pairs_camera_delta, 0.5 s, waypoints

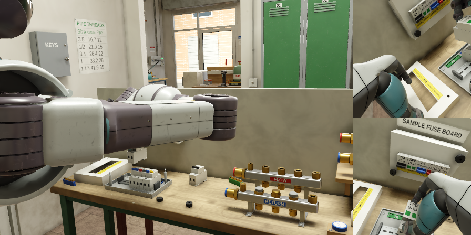R -167 117 1362, -21 91 35, 59 -17 79, 30, tips 22 21 154, 22 87 155, 9 56 78. L -392 151 1465, 5 98 19, -63 18 -75, 47, tips 21 -11 154, 21 -104 155, 8 -54 93. Base. Camera 1421, -5 -98 -19

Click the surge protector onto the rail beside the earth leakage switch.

R: position x=-39 y=+59 z=+21 rotation rx=+0.0 ry=-7.3 rz=-1.1 grip=-16 thumb thumb_x=+4 thumb_y=+27 thumb_z=-6 index index_x=+4 index_y=-23 index_z=-6 middle middle_x=+0 middle_y=-1 middle_z=+1 | L: position x=+0 y=+0 z=+0 grip=-1 thumb thumb_x=+0 thumb_y=+0 thumb_z=+0 index index_x=+0 index_y=+0 index_z=+0 middle middle_x=+0 middle_y=+0 middle_z=+0
